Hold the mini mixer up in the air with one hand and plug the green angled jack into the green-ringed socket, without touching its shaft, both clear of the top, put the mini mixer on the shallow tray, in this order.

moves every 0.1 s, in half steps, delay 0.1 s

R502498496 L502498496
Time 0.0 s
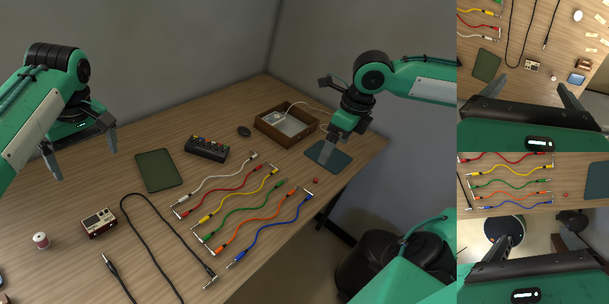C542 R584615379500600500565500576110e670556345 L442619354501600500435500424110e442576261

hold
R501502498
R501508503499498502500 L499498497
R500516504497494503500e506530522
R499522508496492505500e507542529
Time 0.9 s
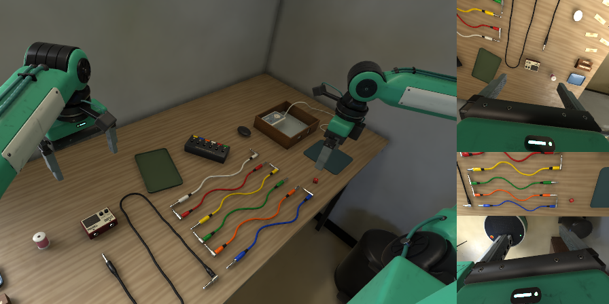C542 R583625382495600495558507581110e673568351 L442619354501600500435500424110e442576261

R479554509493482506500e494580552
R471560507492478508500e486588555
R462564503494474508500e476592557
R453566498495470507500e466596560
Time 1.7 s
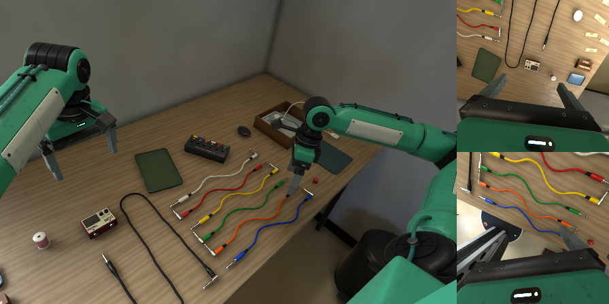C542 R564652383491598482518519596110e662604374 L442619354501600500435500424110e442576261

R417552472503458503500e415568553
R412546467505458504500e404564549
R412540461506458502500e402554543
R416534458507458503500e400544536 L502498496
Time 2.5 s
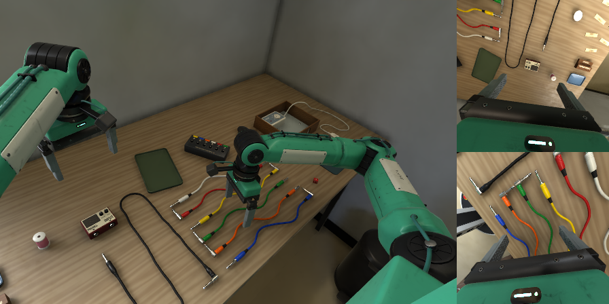C542 R528670368498599486457511590110e622628392 L442619354501600500435500424110e442576261

R442510463513470501500e416506510
R449508466511472500500e428504507
R459504470511476500500e438502504
R467502475508480501500e447498502
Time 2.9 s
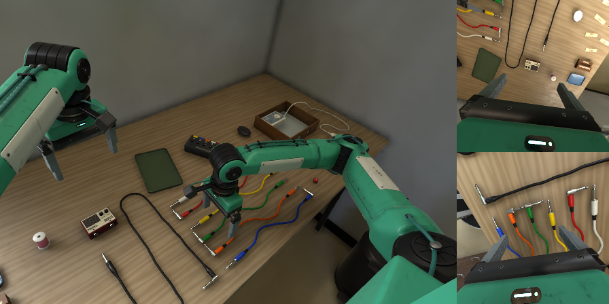C542 R516673360500600495438504578110e604629394 L442619354501600500435500424110e442576261

R474500478506484500500
R483498484506490500500
R492498492504496502500
R498498495
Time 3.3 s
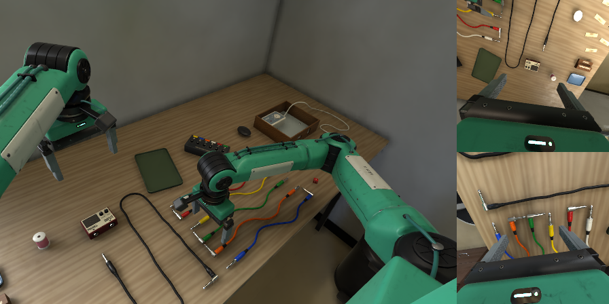C542 R511673357500600500430500571110e595629394 L442619354501600500435500424110e442576261

hold
hold
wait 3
R500496496
hold
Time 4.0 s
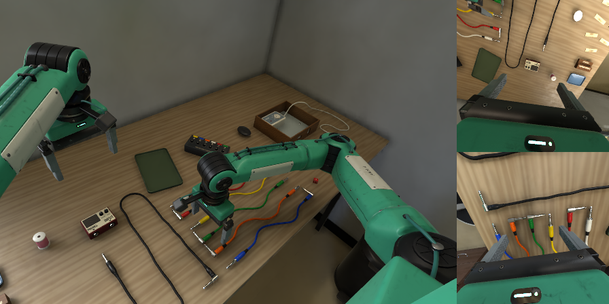C542 R511673356500600500430500571110e595629394 L442619354501600500435500424110e442576261

hold
R501498498500498500470
R501502498
R501506498500500500460
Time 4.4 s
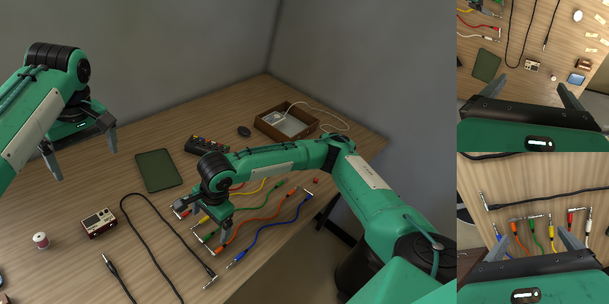C542 R511673356500600500429500571094e595629394 L442619354501600500435500424110e442576261

R502512496501502498468
R503518497501500498460
R503522497500500500471
R503522497
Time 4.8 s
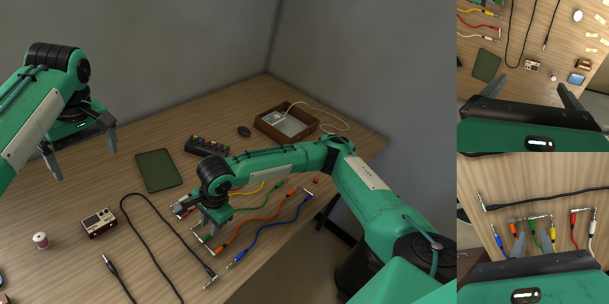C542 R511677356500600500430501571022e595630394 L442619354501600500435500424110e442576261

R502522496
R500526496
R502530496
R502530496
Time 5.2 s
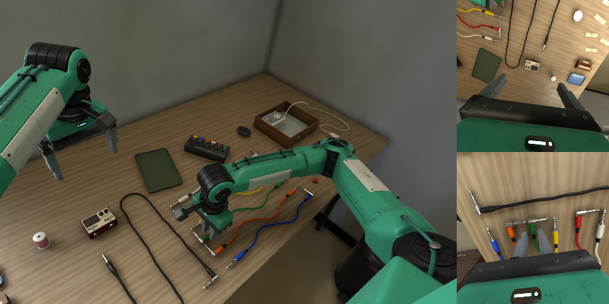C542 R512683356500600500430500571022e596633393 L442619354501600500435500424110e442576261

R501520498
R501512498
hold
hold
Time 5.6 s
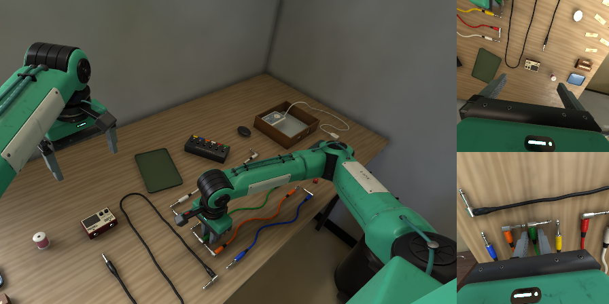C542 R512687356500600500430500571022e597635393 L442619354501600500435500424110e442576261

R501500498501500498478
hold
R501500498500500500500
hold
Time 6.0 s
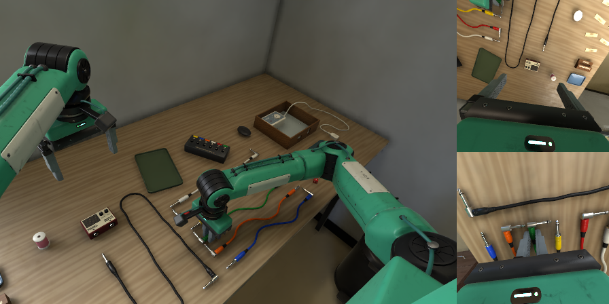C542 R512687356500600500430500571012e596635393 L442619354501600500435500424110e442576261

hold
hold
R502482496 L505496498503506497479
R501460498501502498500 L514496502509516495460
R505428509501514498500e499468508 L526494506516530494460
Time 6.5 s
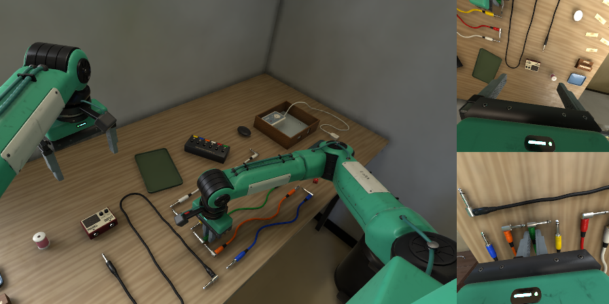C542 R512686356500600500430500571012e596635393 L443619354501600500433501426109e442576261

R510404522499528497500e506454511 L537492511521542491462
R516388535497544497500e515452511 L546490515528552490500
R520382545496556494500e518452510 L553488518532560490479
R523380549499560493500e520432510 L554488516537562494500
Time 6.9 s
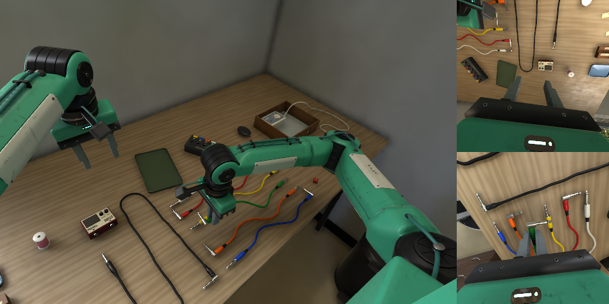C542 R514667361502600499446502584012e598626395 L450617357510598514415516450049e438579257

R522378550499560493500e522408509 L556488517541562495500
R523378549499560493500e522392505 L554486516542560498500e485522494
R523378549499560491500e520394498 L555486519542558503500e486544492
R525378549501560492500e519396491 L555486519547556507500e484558496
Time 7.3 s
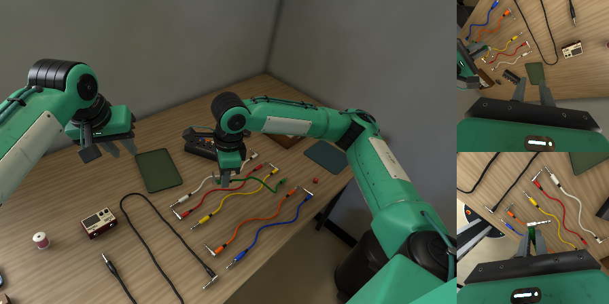C542 R519641372505600495489505599012e603607397 L462615362524591535403525500028e433584252

R522380550501560492500e520392484 L553484518549554507500e485554494
R522382546501558492500e516390478 L554484516550552510500e490548492
R522390542503552493500e512396472 L555484514553548513500
R517412533503542493500e507414473 L554484516554544516500
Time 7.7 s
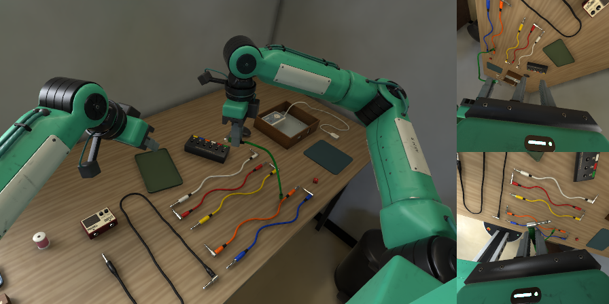C542 R524615383509599492534505594012e609583393 L474612366536577553412510546028e430595251

R511438524502530494500e498436478 L552482515555542519500
R505464513502516496500e497464486 L554484516558540522500
R503484503501506498500 L554484516559536525500
L552482515559532525500
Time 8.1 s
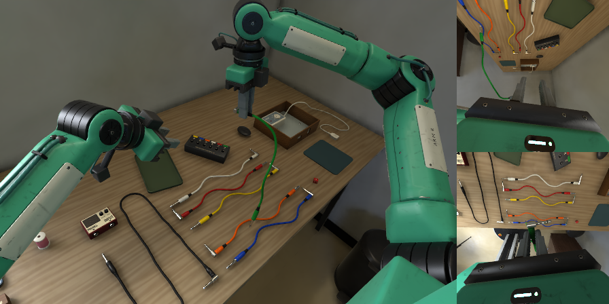C542 R526601389510599491556502583012e610569388 L486609370546557568433473569028e429606250

L552482515561530525500
L553482513562526528500
L552482511563522531500
L551480513563516531500e516548513
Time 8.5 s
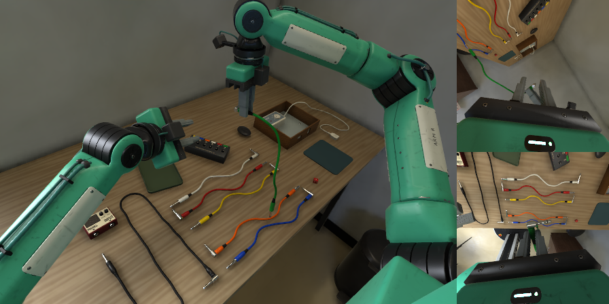C542 R526601390511599491556502583012e610569388 L497605375553534578458431559028e431618253

L551482513564514529500e519542517
L548484516556510526500e522538520
L544486519545504521500e526532526
L539490525529500514500e528520531
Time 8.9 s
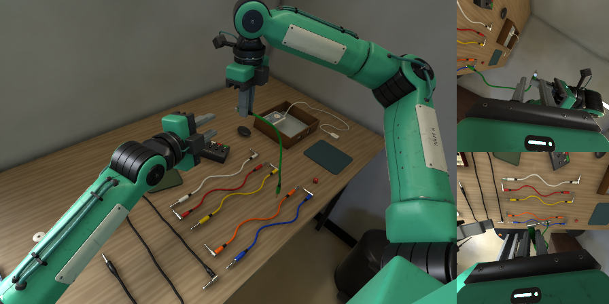C542 R526601389511599491556502583012e610569388 L508601379556510582482405524028e435627256

L536494528516500509500
L528498527507500503500
L520498524
L514498514
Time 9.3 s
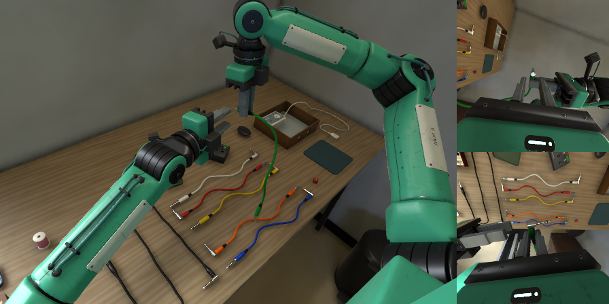C542 R526601390511599491556502583012e610569388 L516600385556502583490401509028e441629263

L508498506500500500500
hold
hold
hold
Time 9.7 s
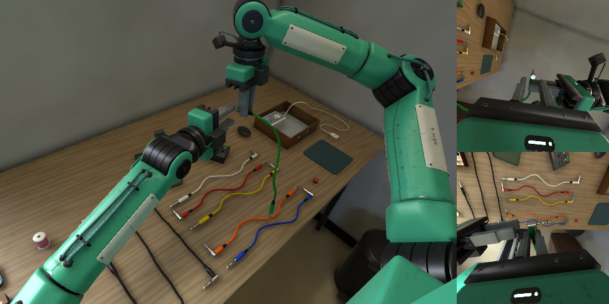C542 R526601390511599491556502583012e610569388 L518600388556502583490401509028e443629266

hold
hold
hold
hold
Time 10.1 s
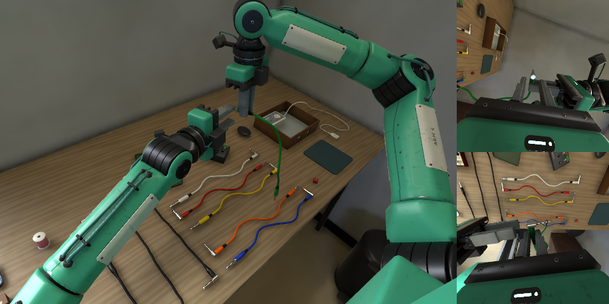C542 R526601390511599491556502583012e610569388 L517600388556502583490401509028e443629266

L500496494
L501496492
hold
hold
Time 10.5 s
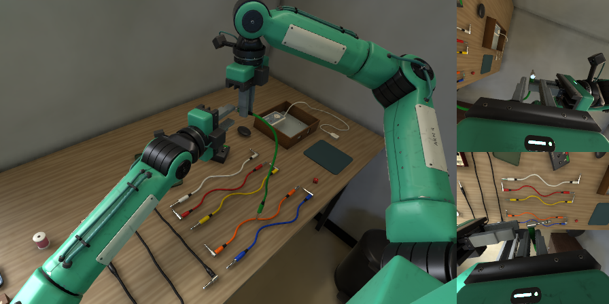C542 R526601390511599491556502583012e610569388 L517600387556502583490401509028e443629265

hold
hold
hold
L502496496
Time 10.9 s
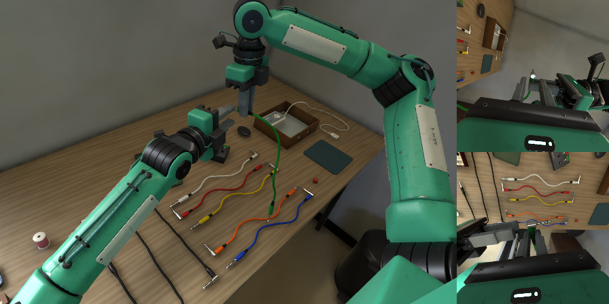C542 R526601390511599491556502583012e610569388 L517600387556502583490401509028e443629265

hold
hold
hold
hold
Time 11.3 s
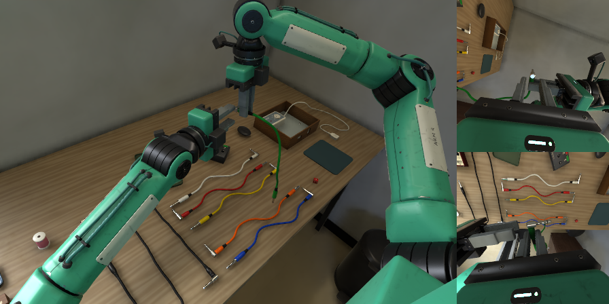C542 R526601390511599491556502583012e610569388 L518600387556502583490401509028e443629265

hold
hold
hold
hold
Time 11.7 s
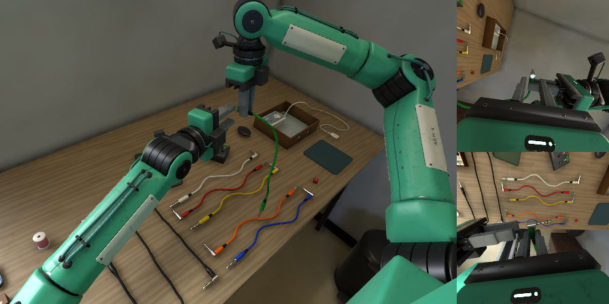C542 R526601390511599491556502583012e610569388 L518600387556502583490401509028e443629265

hold
hold
hold
hold
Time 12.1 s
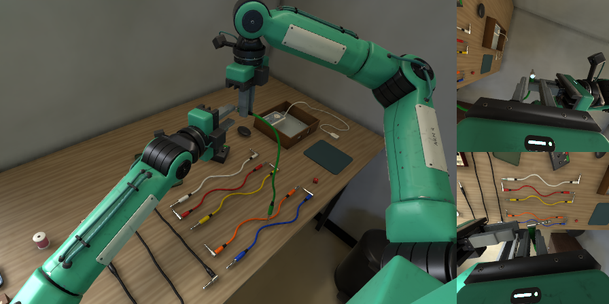C542 R526601390511599491556502583012e610569388 L518600387556502583490401509028e443629265

hold
hold
hold
hold
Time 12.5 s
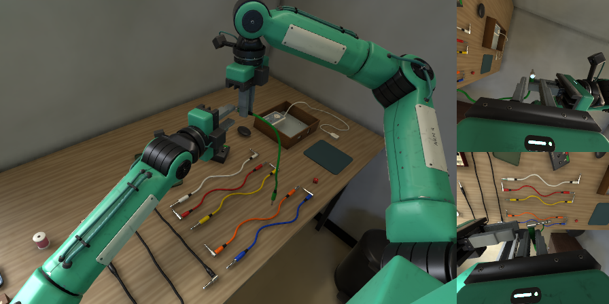C542 R526601390511599491556502583012e610569388 L518600387556502583490401509028e443629265

hold
hold
hold
hold
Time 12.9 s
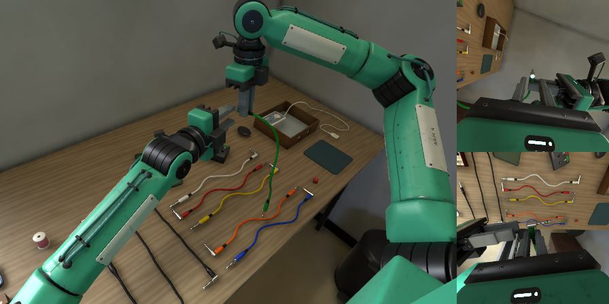C542 R526601390511599491556502583012e610569388 L518600387556502583490401509028e443629265

hold
hold
hold
hold
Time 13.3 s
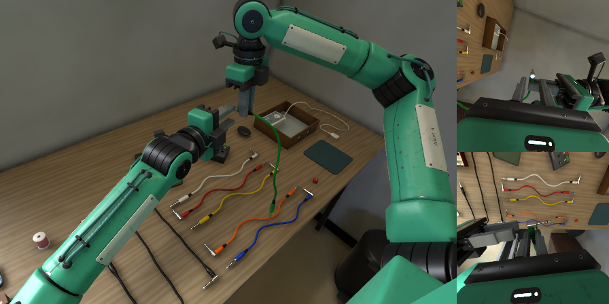C542 R526601390511599491556502583012e610569388 L518600387556502583490401509028e443629265

hold
hold
hold
hold
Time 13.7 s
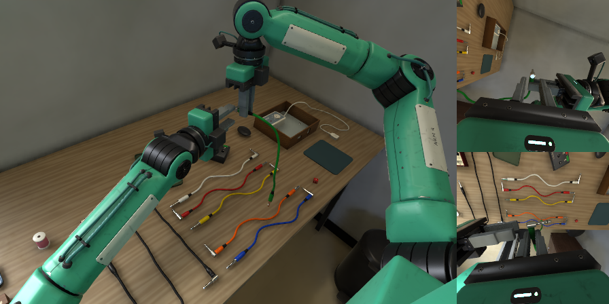C542 R526601390511599491556502583012e610569388 L518600387556502583490401509028e443629265

hold
hold
hold
hold
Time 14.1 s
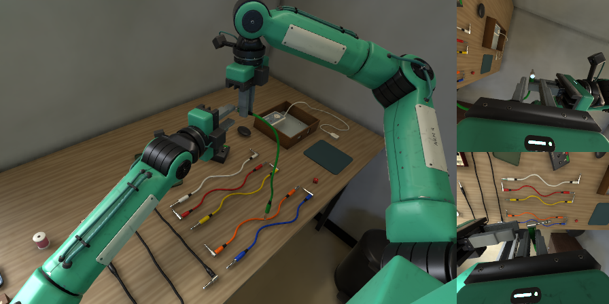C542 R526601390511599491556502583012e610569388 L518600387556502583490401509028e443629265

hold
hold
hold
hold
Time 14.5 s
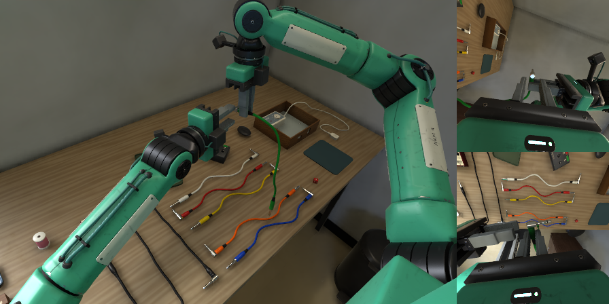C542 R526601390511599491556502583012e610569388 L518600387556502583490401509028e443629265

hold
hold
hold
hold
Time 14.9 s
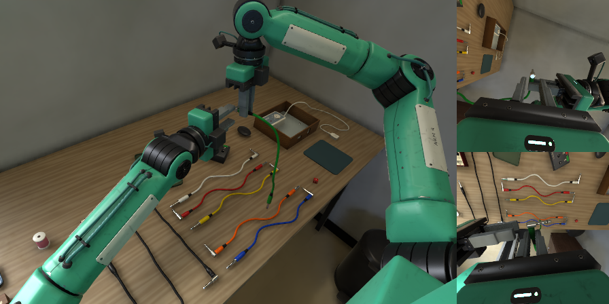C542 R526601390511599491556502583012e610569388 L518600387556502583490401509028e443629265

hold
hold
hold
hold
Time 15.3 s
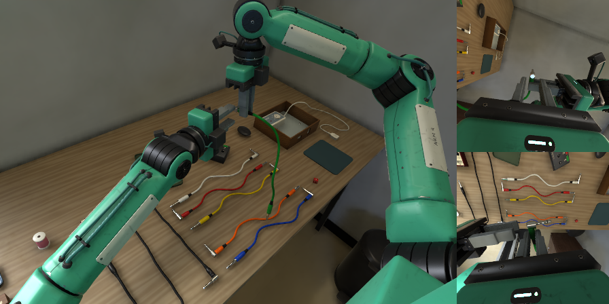C542 R526601390511599491556502583012e610569388 L518600387556502583490401509028e443629265

hold
hold
hold
hold
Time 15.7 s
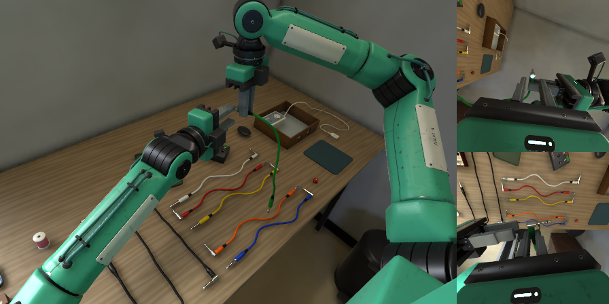C542 R526601390511599491556502583012e610569388 L518600387556502583490401509028e443629265

hold
hold
hold
hold
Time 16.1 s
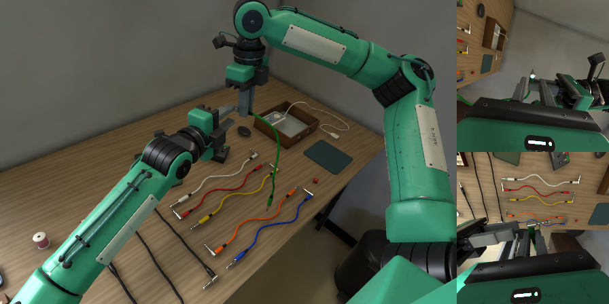C542 R526601390511599491556502583012e610569388 L518600387556502583490401509028e443629265

hold
hold
hold
hold
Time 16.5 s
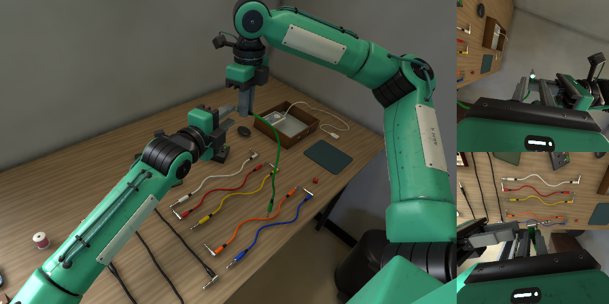C542 R526601390511599491556502583012e610569388 L518600387556502583490401509028e443629265

hold
hold
hold
hold
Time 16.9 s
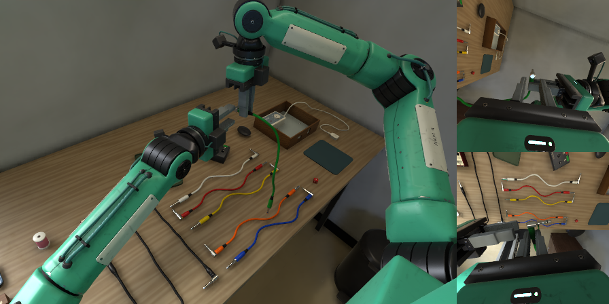C542 R526601390511599491556502583012e610569388 L518600387556502583490401509028e443629265

L504498502502500501500
L510500508
L515500515502498501500
L518498520504496502500
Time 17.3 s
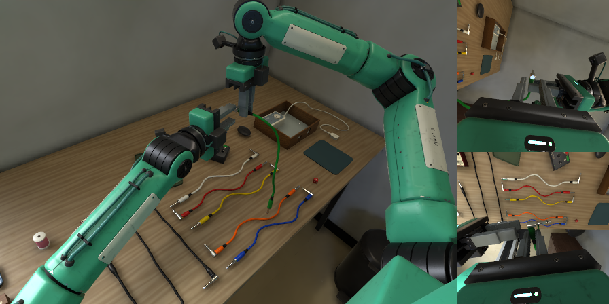C542 R526601389511599491556502583012e610569388 L518600389556501583490401508028e444629267

L518498520
L515498517
L509498510
L504498502
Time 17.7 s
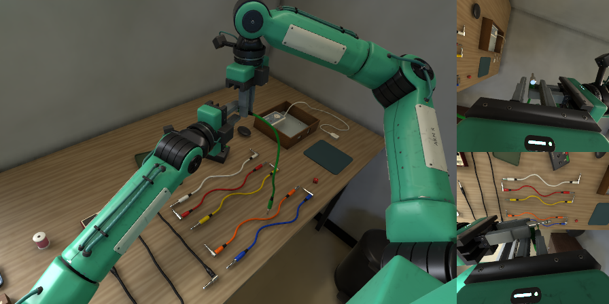C542 R526601390511599491556502583012e610569388 L522600394555501584491401507028e448629271

hold
L502496496500500500472
hold
hold
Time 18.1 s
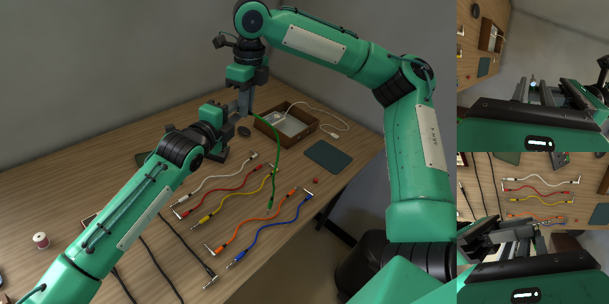C542 R526601389511599491556502583012e610569388 L522601395555501584491401507025e448628271

hold
hold
hold
R500498496500500500514
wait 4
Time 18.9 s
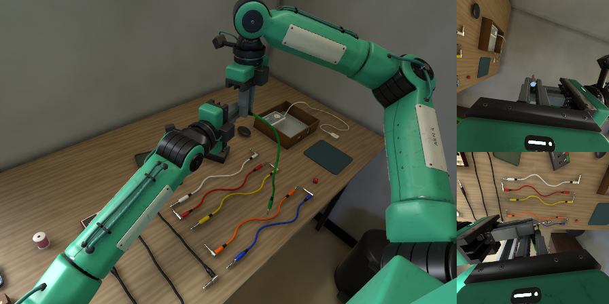C542 R526601389511599491556502583012e610569388 L522600395555501584491401507012e448628271

hold
hold
hold
R501488498
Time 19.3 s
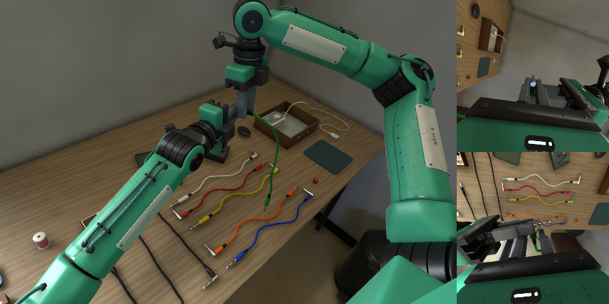C542 R526601389511599491556502583026e610569388 L522600395555501584491401507012e448628271

R498474499e493476491
R486468512502500501500e484466487
R470472531505498504500e468478493
R453490554505498509505e456494501 L502498494502500505500
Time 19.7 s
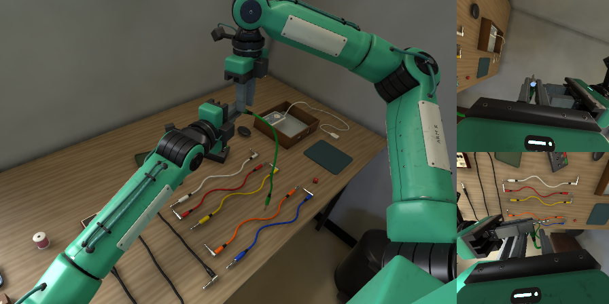C542 R525597391511599491555502583027e609565387 L521600395554500584490401507012e448628271

R436508581508498512500e444502505 L512498486506500511500
R429524598513502516519e442512508 L525488467515498521500
R500498496500500500500e496502500 L500498496500500500500
hold
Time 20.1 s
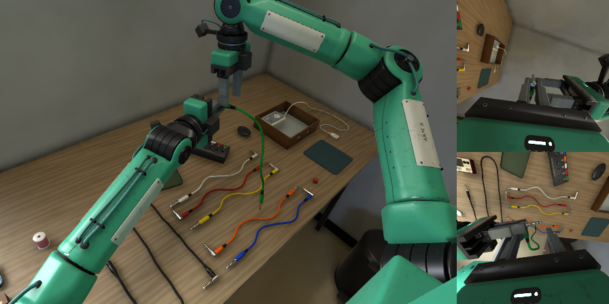C542 R517599400511599489547505588053e600565387 L511602401547504588491401509012e448627271

R523488462 L531488474
hold
R505494483506506502489
R496500500
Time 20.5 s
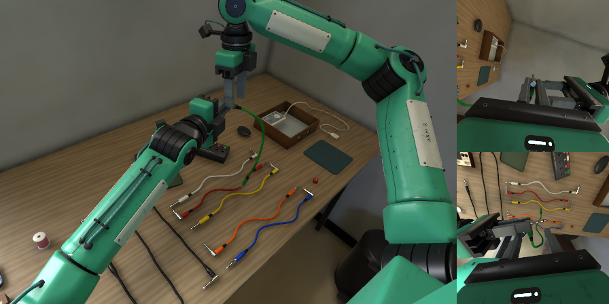C542 R520597396511599489549504587050e602565387 L515600399549503587492401507012e448627272

R498500499502504501500
hold
hold
hold
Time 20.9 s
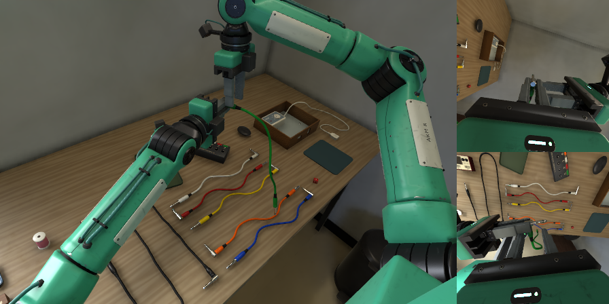C542 R519597397511599490550504586038e602565387 L515601399549503587492401508012e448627272

hold
L500498496
hold
hold
